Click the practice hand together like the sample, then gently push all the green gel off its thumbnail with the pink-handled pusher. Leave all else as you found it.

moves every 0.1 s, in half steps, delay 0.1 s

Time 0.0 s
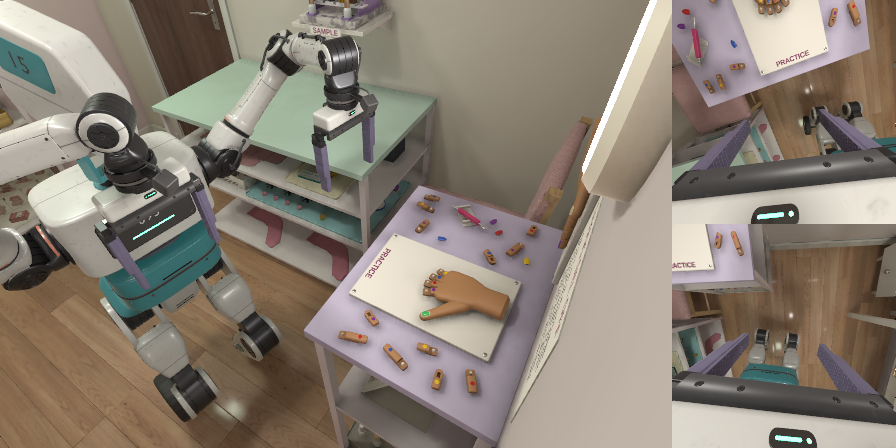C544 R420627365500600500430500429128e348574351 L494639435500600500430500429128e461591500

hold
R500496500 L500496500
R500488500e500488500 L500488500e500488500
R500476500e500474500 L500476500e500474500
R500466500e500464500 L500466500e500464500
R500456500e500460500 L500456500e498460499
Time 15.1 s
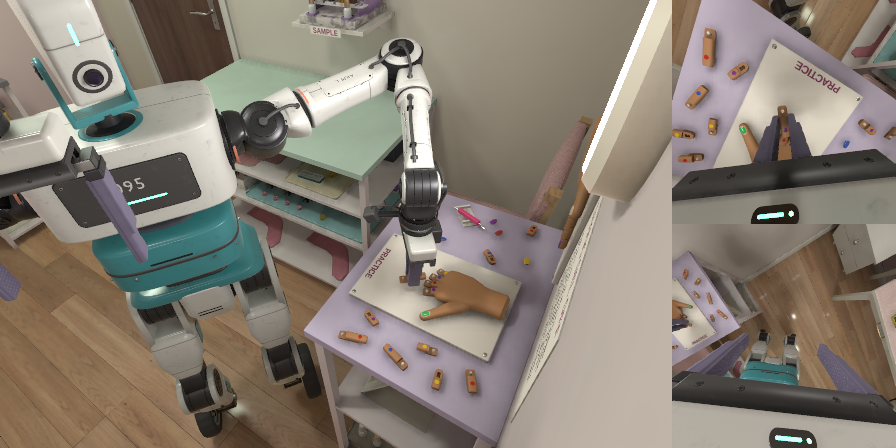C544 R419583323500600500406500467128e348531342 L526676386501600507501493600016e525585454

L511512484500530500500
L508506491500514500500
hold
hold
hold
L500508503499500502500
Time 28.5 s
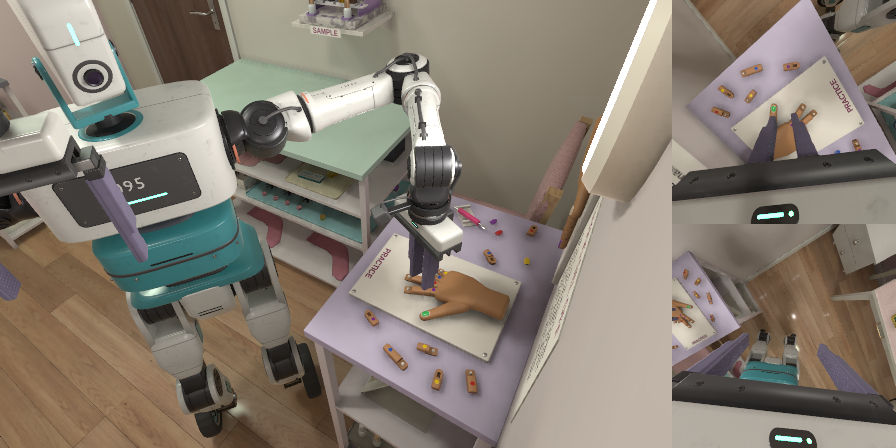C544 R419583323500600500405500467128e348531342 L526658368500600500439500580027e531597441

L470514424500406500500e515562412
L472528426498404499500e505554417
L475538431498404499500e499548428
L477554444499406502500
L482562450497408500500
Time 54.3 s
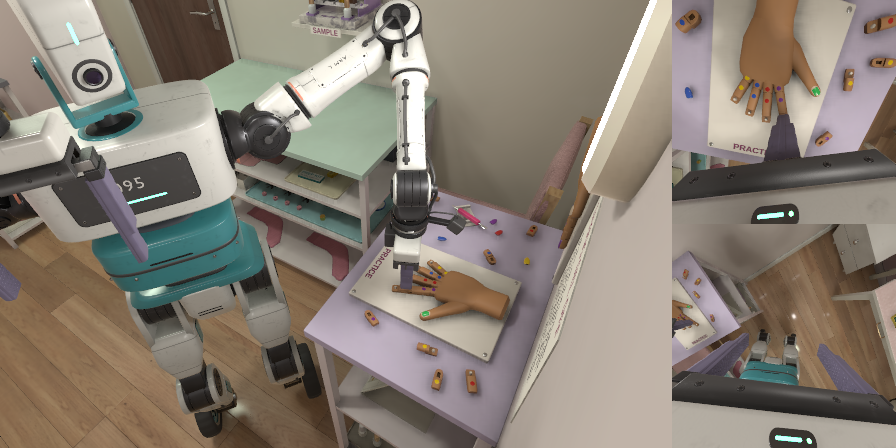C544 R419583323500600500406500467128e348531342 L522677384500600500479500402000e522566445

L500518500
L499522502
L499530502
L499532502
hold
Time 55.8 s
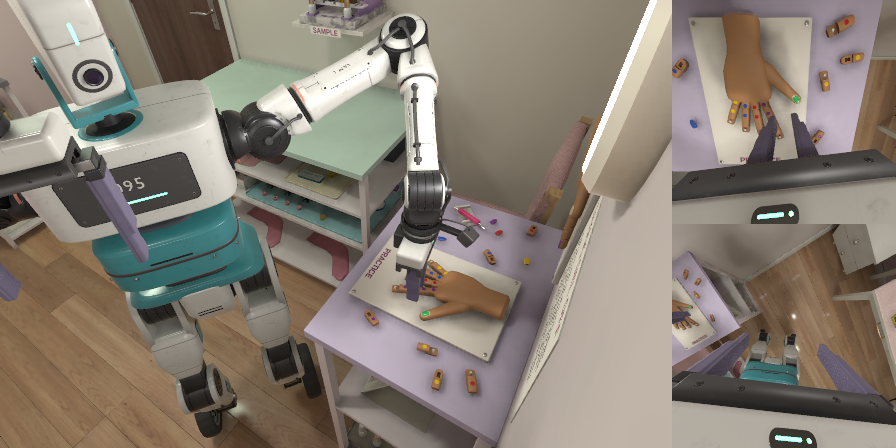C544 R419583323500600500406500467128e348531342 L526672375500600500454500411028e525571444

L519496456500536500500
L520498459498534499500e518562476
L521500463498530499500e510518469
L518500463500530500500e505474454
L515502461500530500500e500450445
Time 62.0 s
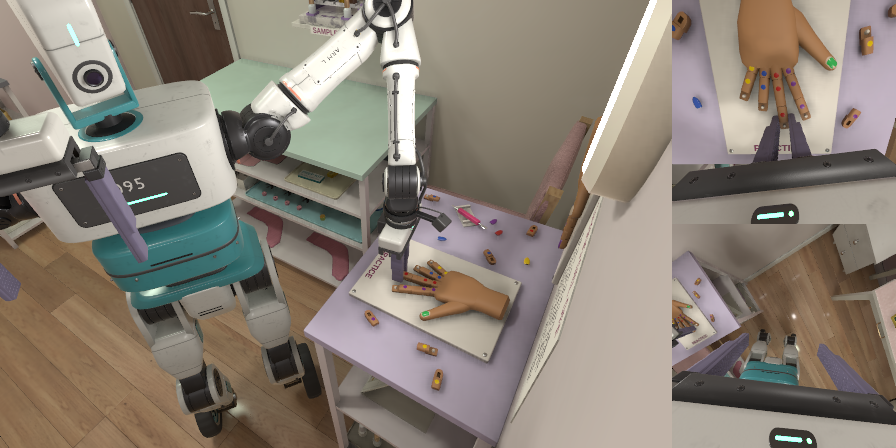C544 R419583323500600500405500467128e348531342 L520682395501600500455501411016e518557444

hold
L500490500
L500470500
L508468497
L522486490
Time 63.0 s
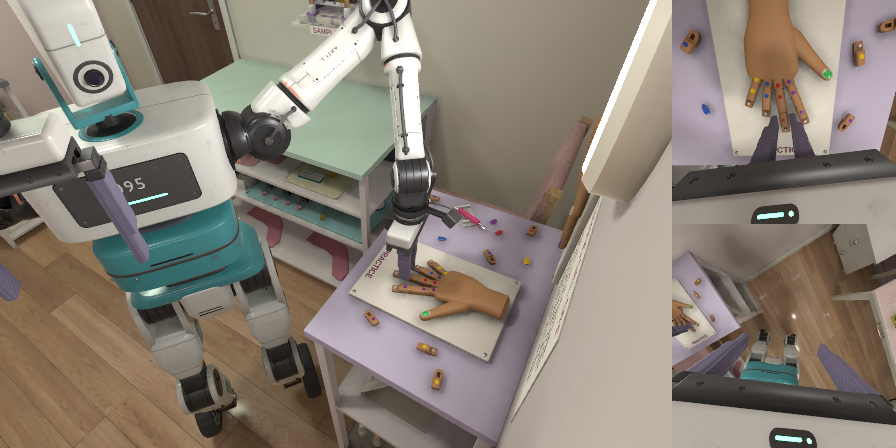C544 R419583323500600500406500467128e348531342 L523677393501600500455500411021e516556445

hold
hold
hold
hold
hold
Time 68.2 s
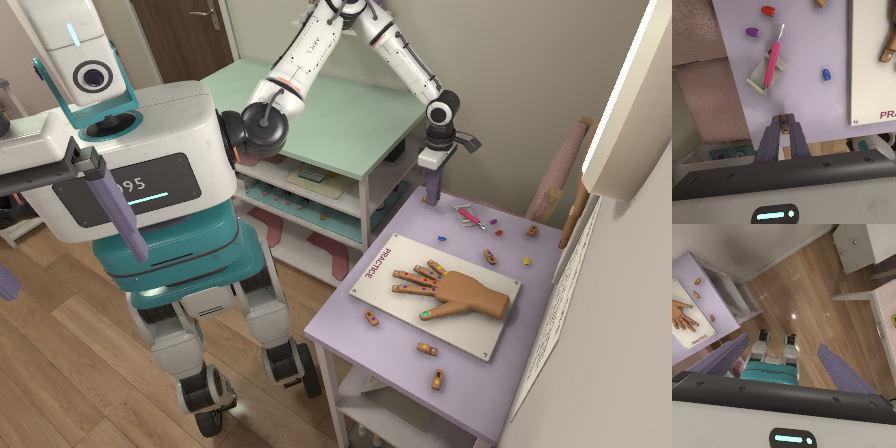C544 R419583323500600500406500467128e348531342 L546676445500600501442501419016e499555469

L455492374497508500500
L455494374499508502500
L456498376499508502500
L462502391497508500500
L471502411497506500500
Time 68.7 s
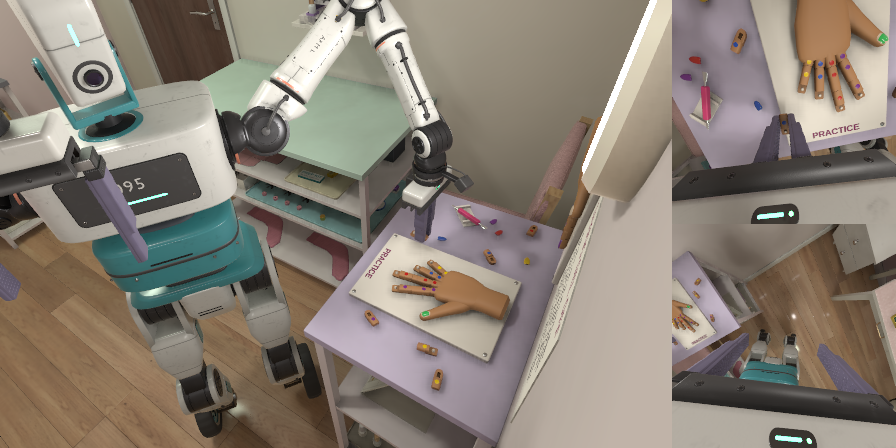C544 R419583323500600500405500467128e348531342 L535675415500600501436501423016e507554458

L480504438
L487504460
L493502481498502499500
hold
hold
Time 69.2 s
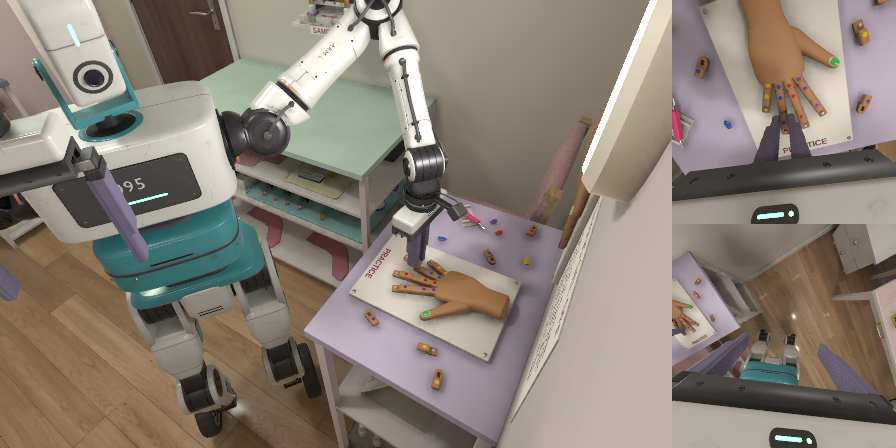C544 R419583323500600500406500467128e348531342 L529676399500600500433500425016e514557453

hold
hold
hold
L502510501
L503518503500498503500
L502518501
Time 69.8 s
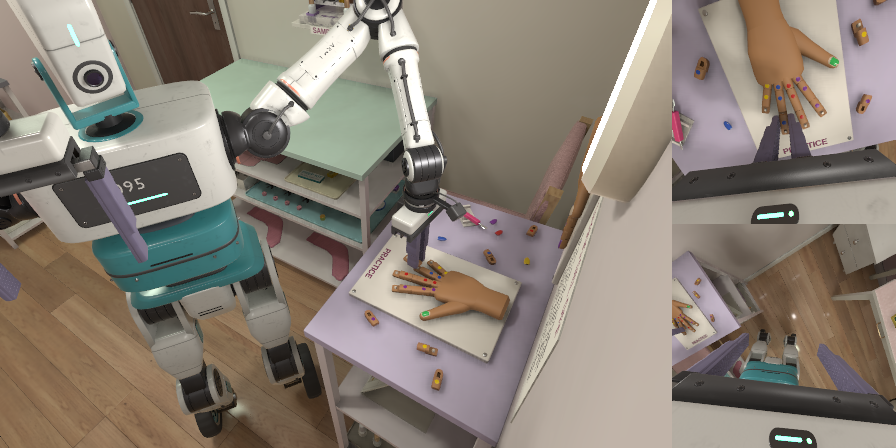C544 R419583323500600500405500467128e348531342 L529676399500600500433500426016e514558452

L501512498
L501508498
L503506500
L502506501
L500502500
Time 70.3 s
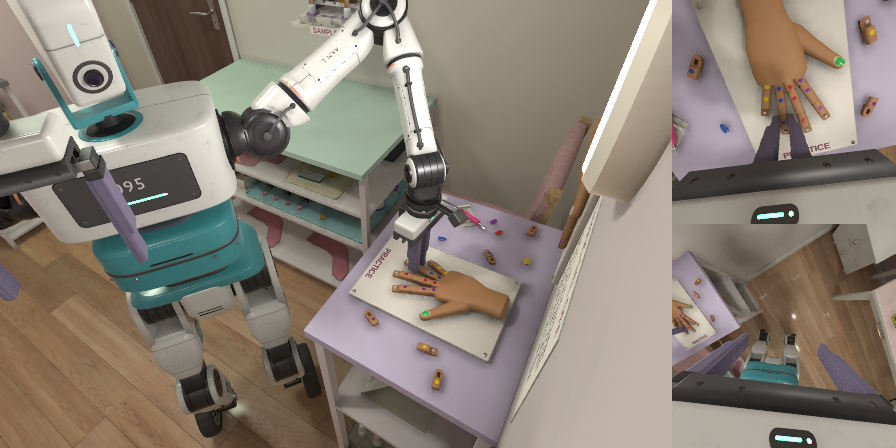C544 R419583323500600500405500467128e348531342 L530680399499600500434499425016e516560452

hold
hold
L500502500500500500510
L500502500500500500504
hold
hold
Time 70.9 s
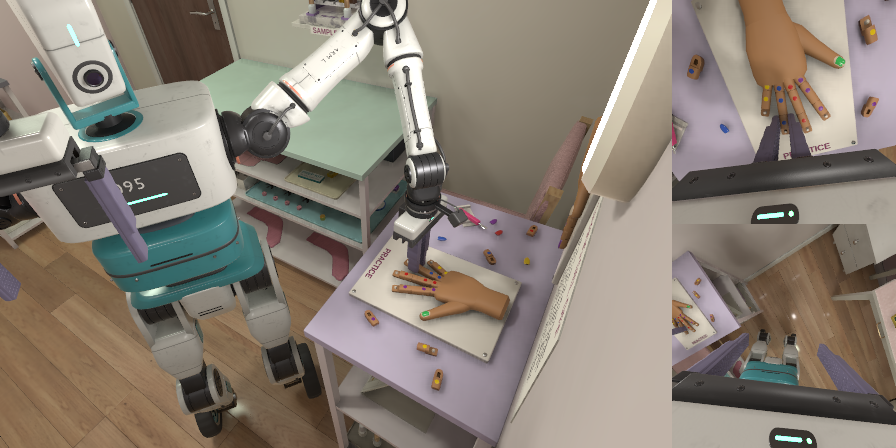C544 R419583323500600500406500467128e348531342 L530680399499600500434500425025e516560451

hold
hold
L500494500
L500482500
L500480500
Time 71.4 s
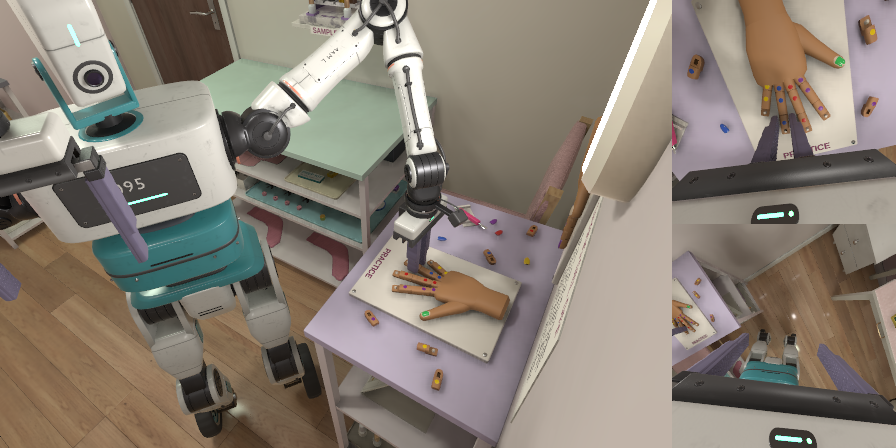C544 R419583323500600500405500467128e348531342 L530679399499600500434499425020e516560452

L500492503
L502502501500502500500
hold
hold
L497500500500500500480
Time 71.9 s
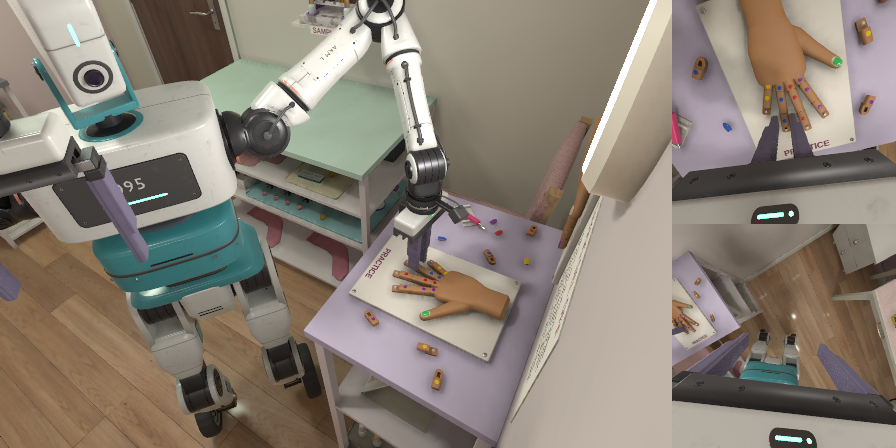C544 R419583323500600500406500467128e348531342 L530677399499600500433499426020e515559452

hold
L500500500
hold
hold
hold
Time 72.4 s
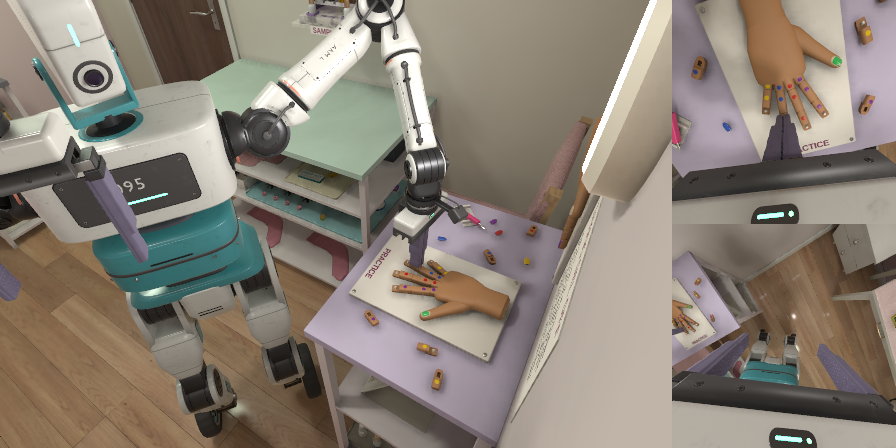C544 R419583323500600500406500467128e348531342 L530677399499600500433499426000e515559452

L500502500
L500510500
L500518500
L500522500
L500530500
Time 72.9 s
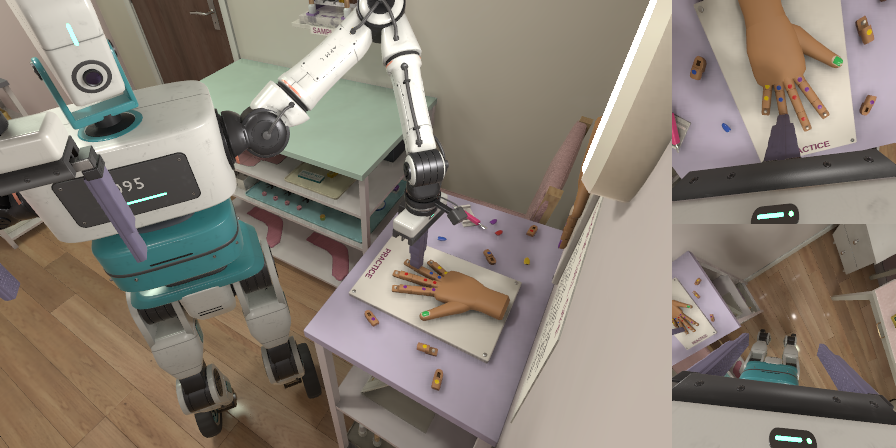C544 R418583323500600500406500467128e348531342 L530678399500600500433500426000e515559452

L499532502
hold
hold
L499514502
L499500502
L500486500
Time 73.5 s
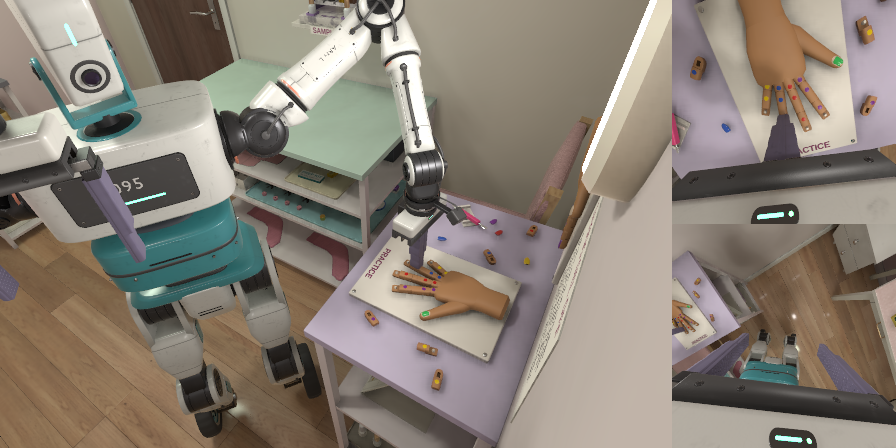C544 R418583323500600500405500467128e348531342 L530679399500600500433500426000e515559452

L500472500500504500526
L500460494500524500500
L499454486500548500500
L499446470500572500500
L498440453500590500500
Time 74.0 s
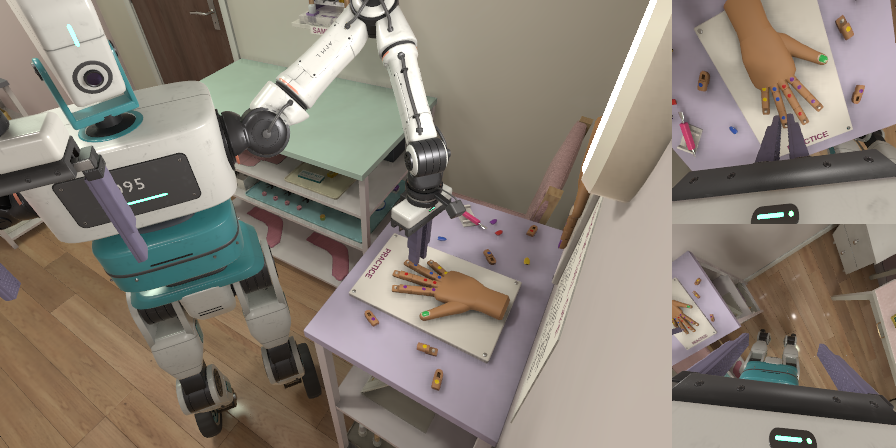C544 R419583323500600500406500467128e348531342 L530671398499600500421500439023e512557455

L497448439500598500500
L497460429500598500500
L495476422500598500500
L495488422500592500500e553568456
L497498442500568500500e540558463
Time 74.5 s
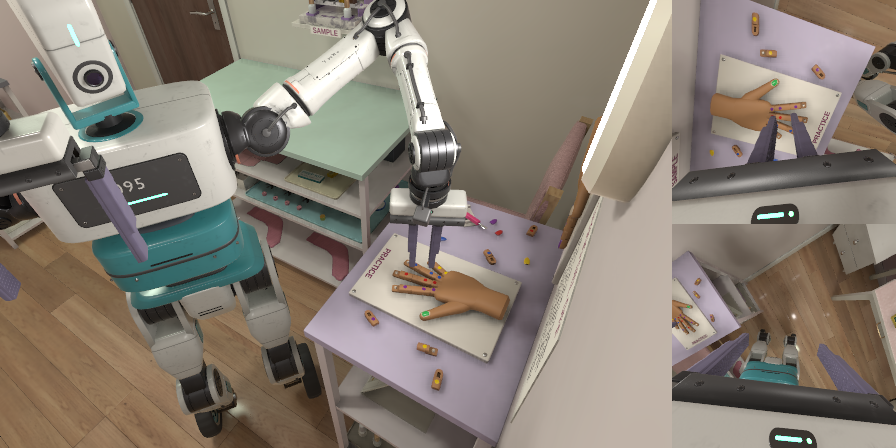C544 R419583323500600500405500467128e348531342 L529658381500600500403500525026e520567452

L500504463500544500500e525544474
L499506473498532499500e518540482
L497506473498530499500e517544483
L498506472500530500500
L499506473500530500500e515548479
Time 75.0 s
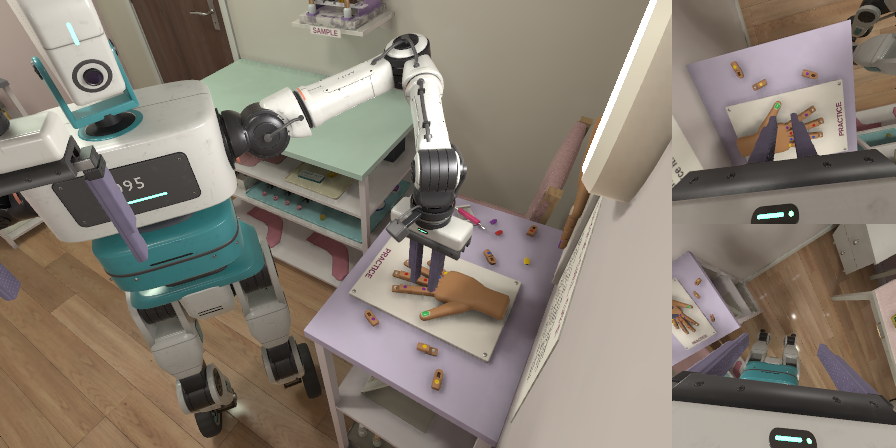C544 R419583323500600500406500467128e348531342 L528658370500600500424500565026e528581444

L501510474499532502500e507498474
L499514470500538500500e500448466
L496518465500544500500e495428454
L497520463497546500500e492434448
L497528463497554500500
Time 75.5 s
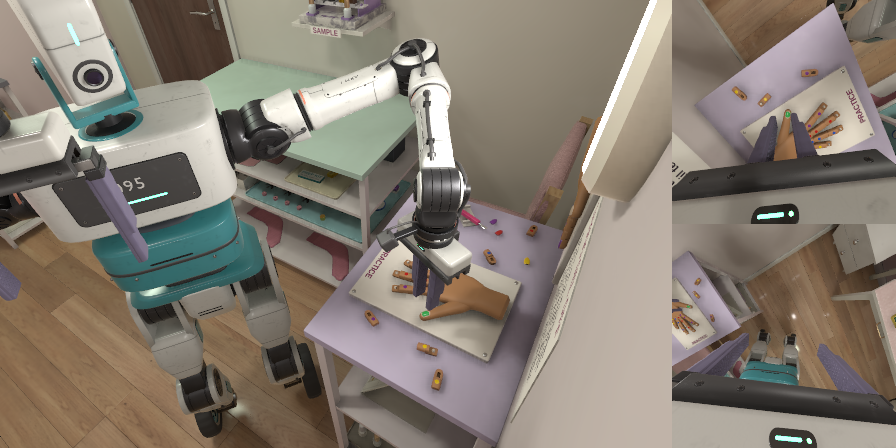C544 R419583323500600500405500467128e348531342 L528662362500600501451499587026e529578435

L497546458500574500500
L497558458500584500500
L499558467499578502500
L500550482497564500500
L499536492497544500500
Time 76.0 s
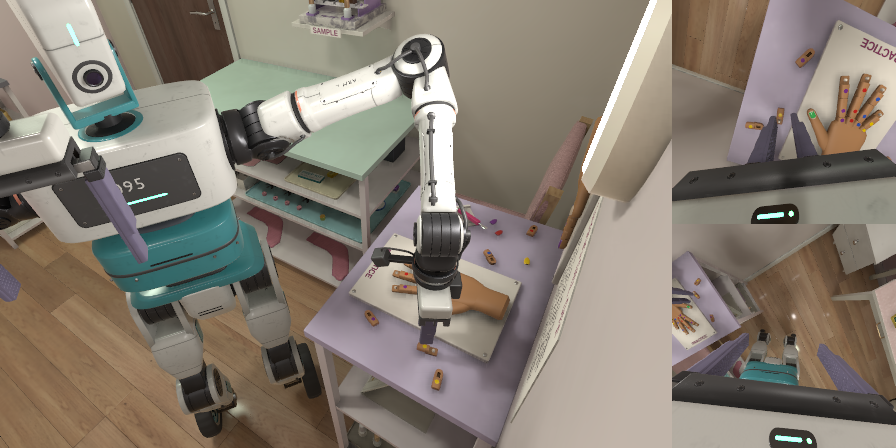C544 R419583323500600500405500467128e348531342 L527674351499600501515499599026e529573418

L500520497497526500500
L501508498
L500502500500502500500
hold
hold
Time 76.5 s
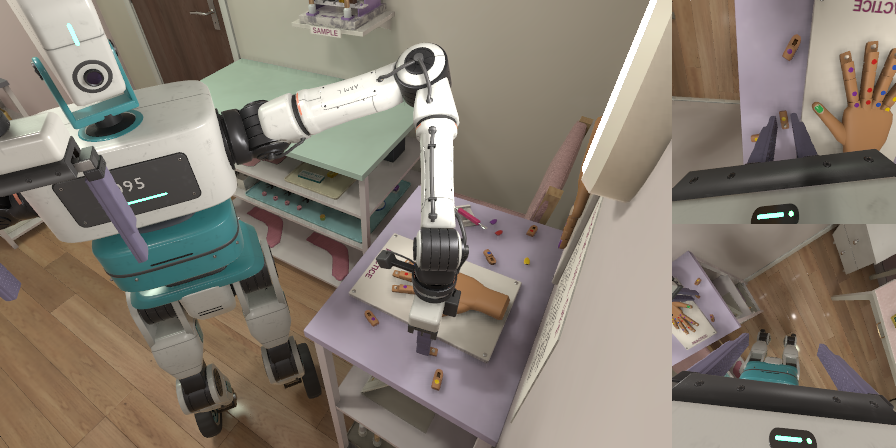C544 R419583323500600500406500467128e348531342 L527679350500600500537500593026e530575416

L500512500500498500500
L500522500500496500500
L500518500
L500510500498498499474
hold
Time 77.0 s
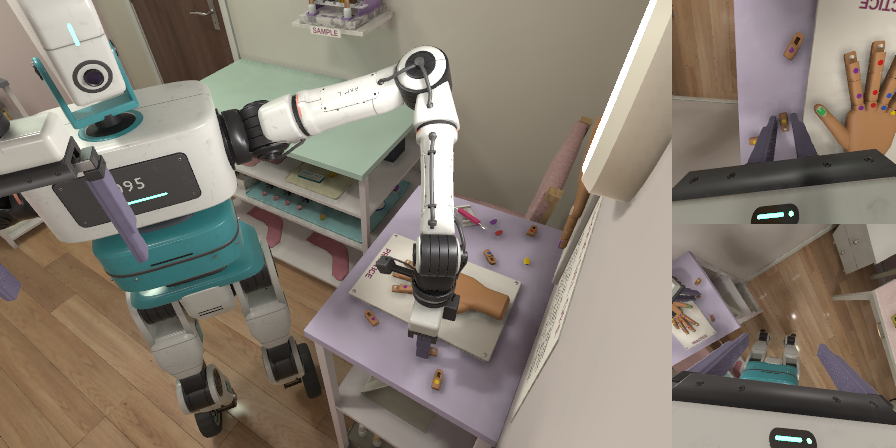C544 R419583323500600500405500467128e348531342 L527682350500600500536500593026e530576414

L500502500500500500500
hold
hold
hold
L500498500
L500486500
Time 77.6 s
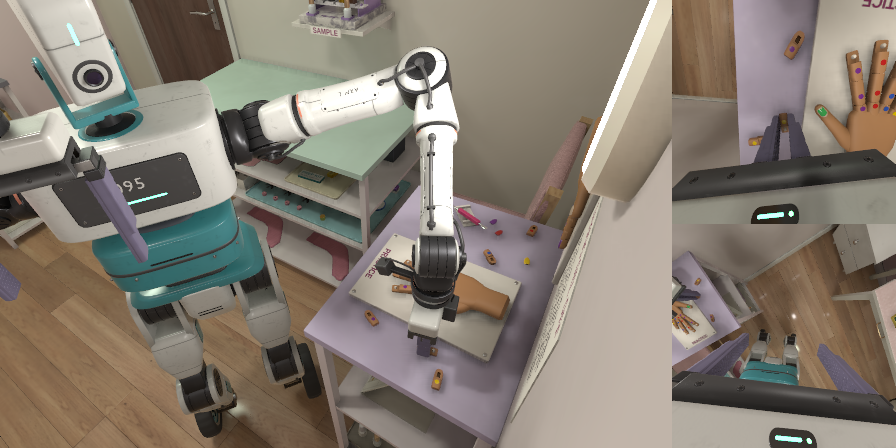C544 R419583323500600500405500467128e348531342 L527683350500600500536500593015e530576414

L499470502500496500500
L501456508500474500500
L503446518500448500500
L507434538500424500500
L511430554502412501500
